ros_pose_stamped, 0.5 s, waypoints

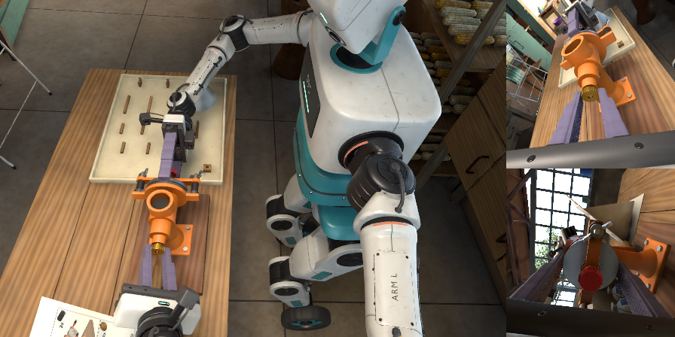R 444 134 159, 2 100 0, 0 0 -100, 88. L 447 292 159, 21 -87 -45, -90 1 -44, 27. Base. Camera 306 577 835, -6 -59 -80, -100 2 6
right_pose: {position: {x: 0.4442, y: 0.1338, z: 0.1591}, orientation: {x: -0.707, y: 0.007, z: -0.006, w: 0.707}}
right_gripper: {position: 0.0881}
left_pose: {position: {x: 0.4469, y: 0.2919, z: 0.1594}, orientation: {x: 0.514, y: -0.680, z: 0.481, w: 0.209}}
left_gripper: {position: 0.0269}
base: {forward: 0.0000, left: 0.0000, turn_left: 0.000}

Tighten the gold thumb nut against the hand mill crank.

right_pose: {position: {x: 0.4441, y: 0.1339, z: 0.1592}, orientation: {x: -0.708, y: 0.007, z: -0.005, w: 0.706}}
right_gripper: {position: 0.0781}
left_pose: {position: {x: 0.4466, y: 0.2910, z: 0.1593}, orientation: {x: 0.334, y: -0.709, z: 0.620, w: -0.015}}
left_gripper: {position: 0.0000}
base: {forward: 0.0000, left: -0.0001, turn_left: 0.000}
